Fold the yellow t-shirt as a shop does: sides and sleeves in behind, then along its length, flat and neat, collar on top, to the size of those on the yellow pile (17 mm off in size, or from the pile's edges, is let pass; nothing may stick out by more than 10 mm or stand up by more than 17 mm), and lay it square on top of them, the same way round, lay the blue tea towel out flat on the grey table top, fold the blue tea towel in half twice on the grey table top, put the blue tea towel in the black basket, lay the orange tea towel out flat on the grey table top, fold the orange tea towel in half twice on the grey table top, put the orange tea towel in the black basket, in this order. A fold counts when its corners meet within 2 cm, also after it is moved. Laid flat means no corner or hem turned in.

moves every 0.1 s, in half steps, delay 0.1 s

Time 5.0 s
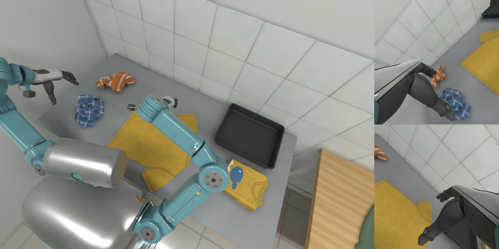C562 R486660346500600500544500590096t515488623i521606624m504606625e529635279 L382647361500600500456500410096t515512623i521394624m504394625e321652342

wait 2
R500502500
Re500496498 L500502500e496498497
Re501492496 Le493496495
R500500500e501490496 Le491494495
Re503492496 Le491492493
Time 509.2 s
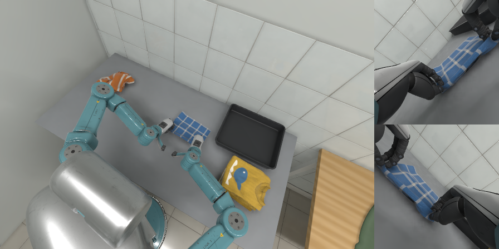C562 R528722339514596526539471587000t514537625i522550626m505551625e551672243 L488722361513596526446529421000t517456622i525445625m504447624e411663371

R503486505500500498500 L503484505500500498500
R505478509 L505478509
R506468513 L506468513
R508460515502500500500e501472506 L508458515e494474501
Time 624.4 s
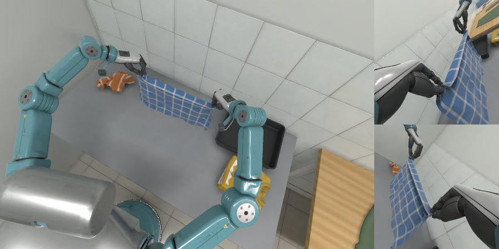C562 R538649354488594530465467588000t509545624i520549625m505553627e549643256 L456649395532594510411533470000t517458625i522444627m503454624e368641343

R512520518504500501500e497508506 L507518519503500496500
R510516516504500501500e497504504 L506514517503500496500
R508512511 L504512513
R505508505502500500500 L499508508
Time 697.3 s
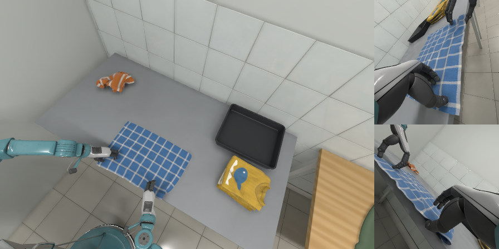C562 R471721277503582557505443582045t515517624i521577625m504576625e518683177 L411724314500600500405500468043t515483624i521424625m504425625e317668299

R503494507
R503496507 Lt500499500
R505498507 Lm500499500
R505498509
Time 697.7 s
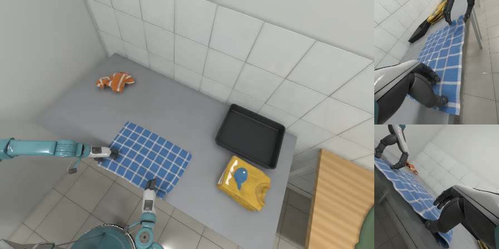C562 R471720278503582557505443582045t515517624i521577625m504576625e518683178 L411724314500600500405500468042t515482624i521425626m504425626e316668299

R504498511
R504498511 Li500499500
R505500509 Li500498500
R503500507
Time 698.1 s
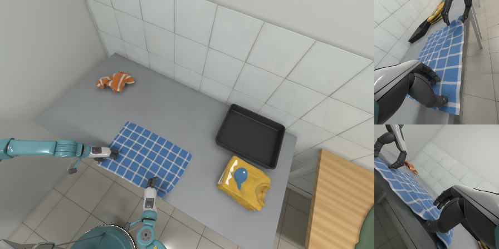C562 R472719280503582557505443582045t515517624i521577625m504576625e518683179 L411724314500600500405500468042t515482624i521425626m504424626e316668299

R501500504
Li500498500
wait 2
R500502500t500505500i500496500m500496500 Lm501499500
R500504498 Li500499500
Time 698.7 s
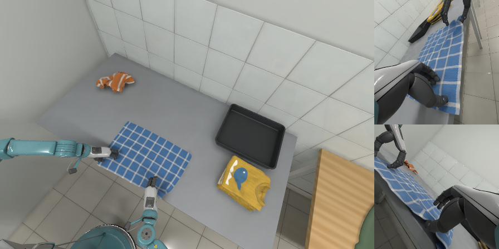C562 R473719281503582557505443582045t515517624i521577625m504576625e518683179 L411724314500600500405500468043t515482624i521424626m504424625e316668299

R501504496i500496500m500496500
R501502496t500504500i500496500m500496500
R501502496i500496500m500496500
R501504496t500503500i500496500m500496500
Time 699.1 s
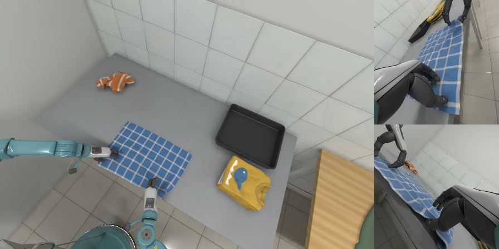C562 R473720280503582557505443582034t515522624i521572625m504571625e518683179 L411724314500600500405500468043t515482624i521424625m505424625e316668299

R499504496t500503500i500496500m500496500 Li500499500m499500500
R499504496t500503500i500496500m500496500 Lt500500501
R501504496t500504500i500496500m500496500 Lm499501500
R501504496i500496500m500496500
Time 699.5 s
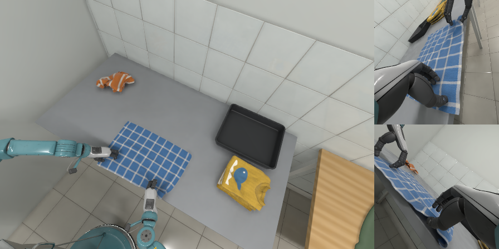C562 R472721279503582557505443582027t516525624i521567625m504567625e518683178 L411724314500600500405500468043t515482624i521424625m504424625e317668299

R501504496t500504500i500496500m500496500 Li500500499
R499504496t500504500i500496500m500496500e502496500 Lt500501500i500501500
Rt499504500i500496500m500496500
R500502498t499504500i500496500m500496500 Lt500501499
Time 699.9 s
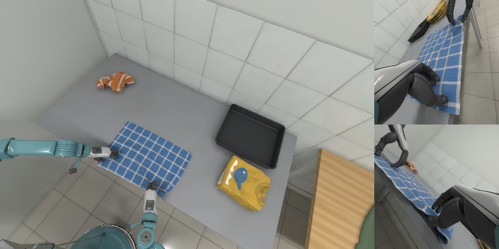C562 R472721278503582557505443582017t516530624i521562625m504561625e519683177 L411724314499600500405499468042t515482625i521424625m504424625e317668299

R501502496t500504500i500496500m500496500
R499504496t500504500i500496500m500495500 Lm501500500
R499504496t500504500i500496500m500495500
R501504496t500504500i500496500m500495500
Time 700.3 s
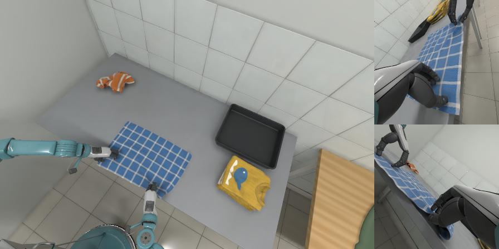C562 R472722277503582557505443582008t515534624i521557625m504556625e519683177 L411724314500600500405500468043t515482624i521424625m504425625e317668299

Rt500504500i500495500m500495500 Lm500499500
Rt500504500i500495500m500495500
Rt500505500i500495500m500495500
Rt500505500i500494499m500495500
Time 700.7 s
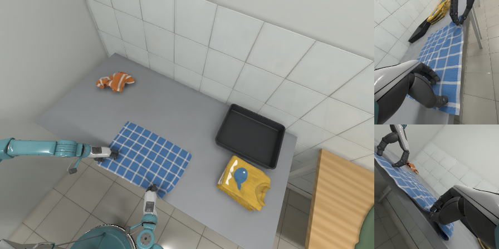C562 R472722277503582557505443582000t515537625i521553626m504551626e519683176 L411724314500600500405500468043t515482624i521424625m504424625e317668299

Rt500507499
Rt500507499i500496499m500498499
Rt500510497i499493498m500496498
Rt501515495i499490496m500494497 Lt500500501
R501502504t501518493i498488495m500493496 L499506504 B499500500
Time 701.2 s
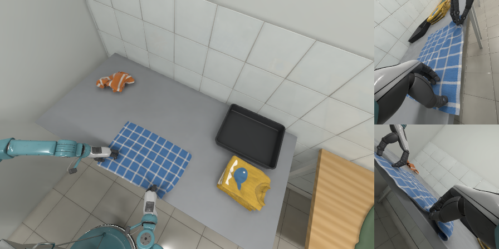C562 R472722277503582557505443582000t515538626i522551626m504549627e519683176 L411724314500600500405500468043t515482624i521424625m504424625e317668299

R501502506 L501506506 B497499500
R502502510m501494497 L501506510 B495499500
R504502515 L502506514 B494499500
R505500519 L506506517t500501500 B492499500
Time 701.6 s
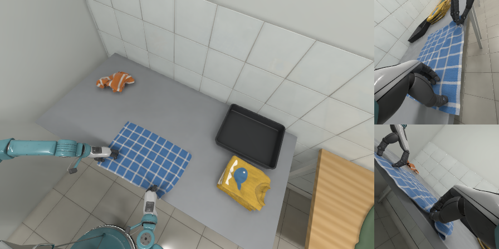C562 R472722277503582557505443582000t515538625i520551626m503548626e518683176 L411724314499600500405500468043t515482625i521424625m504424625e317668298

R507500521 L507506521 B490498501
R509502524 L507506523 B488497501
R508502525 L506506527 B487497501
R508500527 L508506529 B486497500
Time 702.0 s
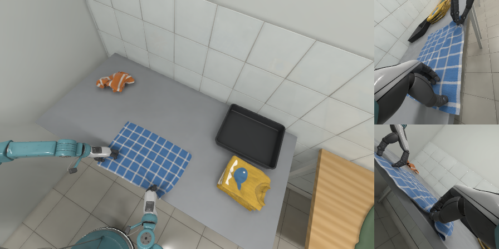C562 R472722277503582557505443582000t515538625i520551626m504548626e517683175 L411724314500600500405500468043t515482625i521424625m504424625e318668294

R510502530500502500500 L508506529 B486497500
R510502530 L510506530 B485497501
R510500530e497496522 L509506532t499501499 B485497501
R509500532e496496524 L509506532 B485497500
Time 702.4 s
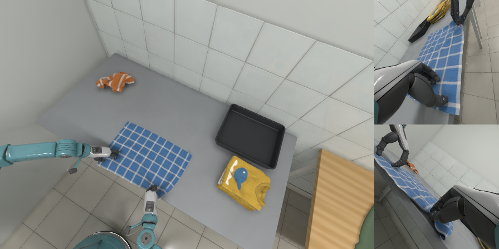C562 R473722277503582557505443582000t515538625i520551626m504548626e514684173 L411724314500600500405500468043t515482625i521425625m504424625e319669289

R509502532e497498522 L509506532 B485498500
R510502530e497500520 L510506530 B485498501
R508502527e495500518 L508506529 B486497501
R508502525e495500518 L508506527t501499500m500501500 B487497501
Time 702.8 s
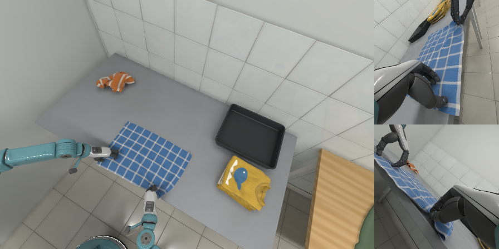C562 R472722277503582557505443582000t515538625i520551626m504548626e512683171 L411724314500600500405500468044t514483624i521424625m504424625e321669283

R509500524 L506506525 B488498500
R507500521 L505506521 B490498500
R505502519 L505506519500502502500t500499501 B492498500
R504502515 L504506515 B493498500
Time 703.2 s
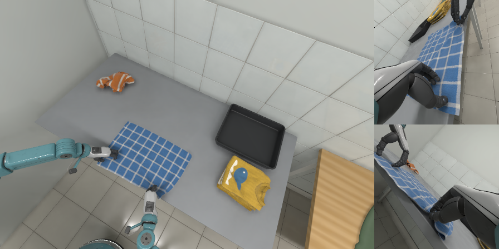C562 R472722277503582557505443582000t515538625i520551626m504548626e509683169 L411724314500600500405500468043t515482624i521424625m504425625e323669278

R502502510 L502506510 B494499500
R503502507 L501506506i500499500m500499500
R501500504 L501506504
Lt501501500
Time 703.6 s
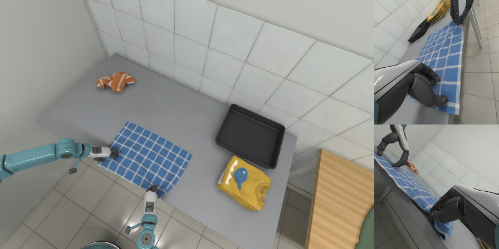C562 R472722277503582557505443582000t515538625i520551626m504548626e508683168 L411724314500600500405500468042t515481625i521424625m504425625e324669276

hold
hold
R500500500 L500500500i500499501
R498502498504502501500
R497502493508504499500 L500502500500500502500
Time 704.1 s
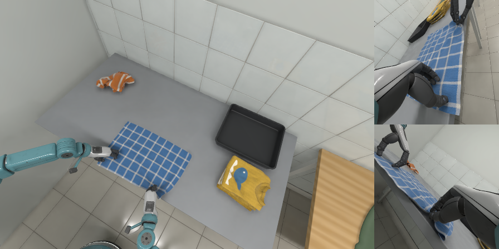C562 R472722277503582557505443582000t515538625i520551626m504548626e508683169 L411724314499600500405499468043t515482625i521424625m504424625e325669276

R496502487510506498500 L498504498
R496502485512508498500 L499504496498500502500i500499500
R496502485516510498500 L499506496497500504500
R496504485516512498500 L499506496
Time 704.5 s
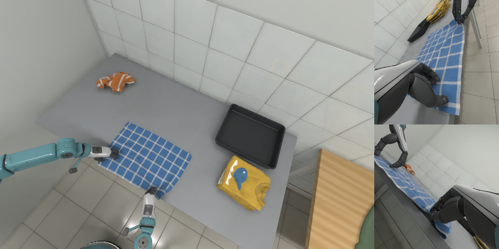C562 R472722275506578563507437577000t515538625i520551626m504548626e507688166 L411724314499600500405499468043t515482625i521424626m504424625e325669276

R494504485516510498500 L497506493499500504500i500500499
R494504485517510496500 L497506493499500506500i500501499
R494504485517510496500 L497506493
R494506487517510496500 L497506495497500504500
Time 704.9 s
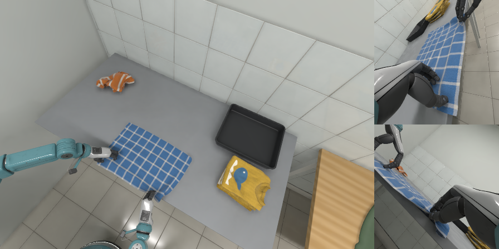C562 R471722272513569571512428568000t515538625i520551626m504548626e505695162 L411724313496600499405496468044t515482625i521423625m504424625e325669276

R496506487519512495500 L495506495497500504500
R496506487519512495500 L497506495m500500501
R496506487519510495500e484524498 L497506493499500504500
R496508487519510495500e484522500 L497506493499500506500i500501501
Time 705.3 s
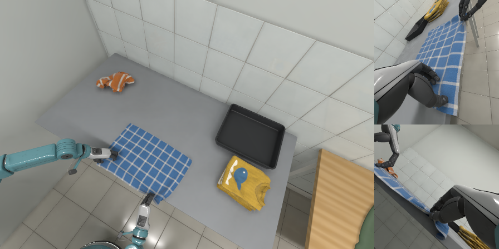C562 R470723269521559578515419557000t515538625i520551626m504548626e501701160 L410724312495600498405495468043t515482625i521424625m504424625e325668276

R496508489517512494500 L495506495
R496508489515512494500 L495506495497500504500
R497504492515508496500 L495508495497500504500i501502500
R499504494510506498500 L497508495m499500500
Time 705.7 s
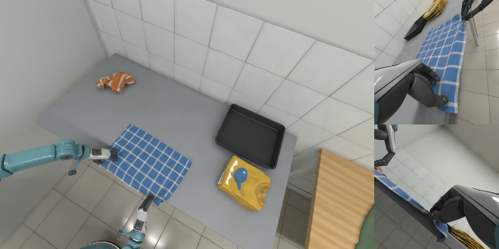C562 R470724267530547583515412545000t515539625i520551626m504548626e497706160 L410723311493600498406493468044t515482625i521423626m504424626e325668276

hold
R500502500502502498500
R500502500
hold
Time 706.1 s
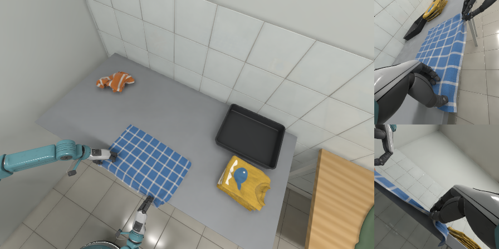C562 R470724266533542585515409539000t515539625i520551626m504548626e495708161 L410724310493600498406493468043t515482625i522425626m504424625e325668276

Li499501500
Lm501500500
Rm501495497
Rt501512496i500492497m501498498 L496510501
Rt500504498i501500499m500505499
Rt500498499i501508500m500509499 L496512501m500499500
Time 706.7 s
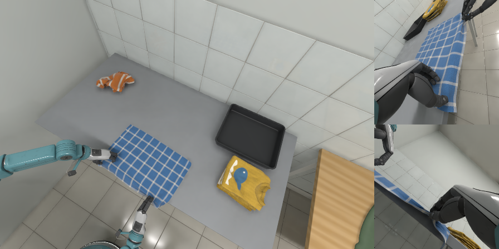C562 R469724266533542585515409539000t515539625i520551626m504548626e495709161 L410724310493600498405493468043t515482625i521425626m504425625e325668276

Rt500497500m500509500
Rt500497500i500505499m500507500
Rm500502500
R502500502i500499500
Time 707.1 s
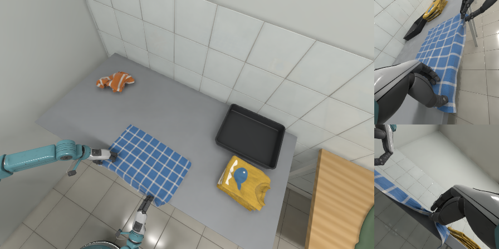C562 R470724266533542585515409539006t515537624i521558625m504558625e495709161 L410724310493600498405493468042t515482625i521425625m504425625e325668276

R503500507
R503502508 Li500499500
R503502507
R501500504
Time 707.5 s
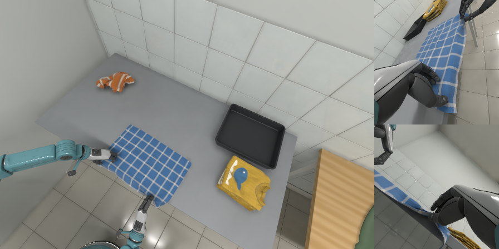C562 R470724267533542585515409539006t515536624i521557625m504558625e495709161 L410724310493600498405493468042t515482625i521425625m504425625e325668276

hold
Lm499499501
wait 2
Lm500498501
hold
R504502499
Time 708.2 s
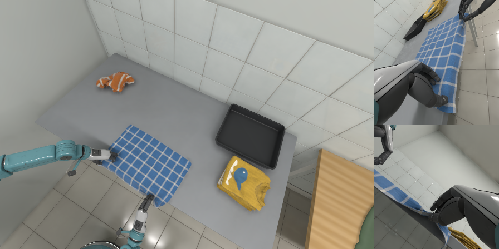C562 R470724267533542585515409539006t515536624i521557625m504558625e495708161 L410724310493600498405493468043t515482625i521425625m504425625e325668276

R508502497
R515500496
R517500494 Li500499500
R519502493
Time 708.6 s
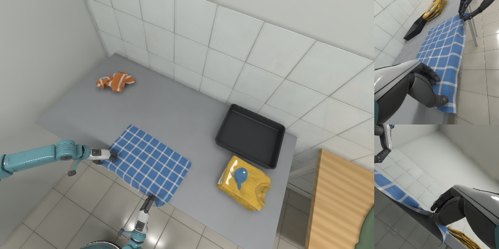C562 R472724266533542585515409539006t515536624i521557625m504558625e496708160 L410724310493600498405493468043t515482625i521425625m504425625e325668276

R520502491
R520500491
R519500493
R521500493 Li499499501m500497501
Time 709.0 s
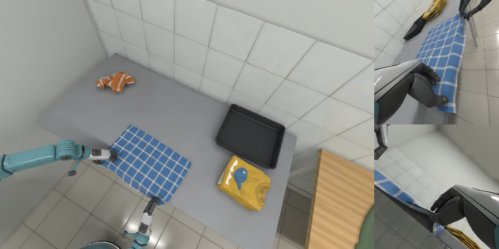C562 R476724265533542585515409539006t515536624i521557625m504558625e498706157 L410724310493600498405493468043t515482625i521425625m504425625e325668276

R519502493
R515500496
R510500498 Li500498500
hold
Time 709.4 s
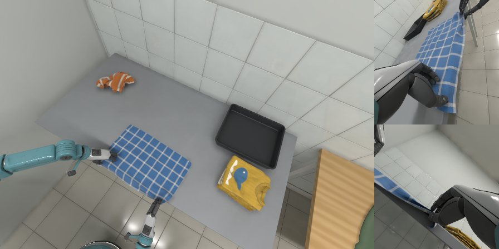C562 R480724263533542585515409539006t515536624i521557625m504558625e499704155 L410724310493600498405493468043t515482625i521425626m504424625e325668276

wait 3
R504502501
R506502499 Lm500498501
R511502496
R515500494e509488495
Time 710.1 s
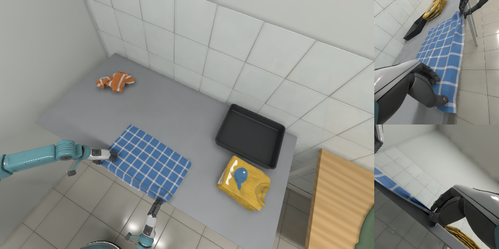C562 R481724263533542585515409539006t515536624i521557625m504558625e500704154 L410724310493600498405493468043t515482625i521424625m504424625e325668276

R515500494 Lm500499501
R515500496
R515504494
R515502494
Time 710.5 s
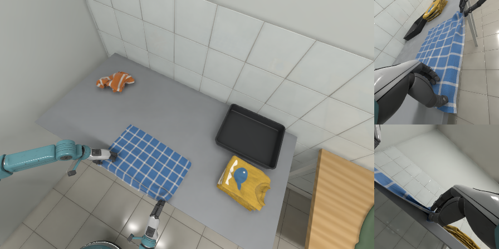C562 R484724261533542585515409539006t515536624i521557625m504558625e501702153 L410724310493600498405493468043t515482625i521424625m504424625e325668276

R513502496
R508500499 Li501499500
hold
R502500500
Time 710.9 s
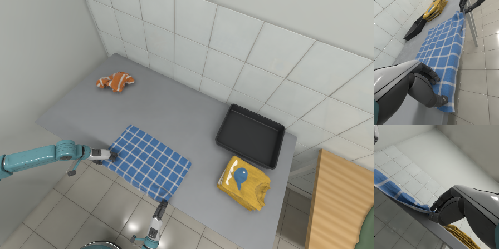C562 R486725260533542585515409539006t515536624i521557625m504558625e502701152 L410724310493600498405493468043t515482625i521424625m504424625e325668276

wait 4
Li500499501m499499501
hold
Li499499500m499499500
hold
hold
hold
R502500498
R507500497
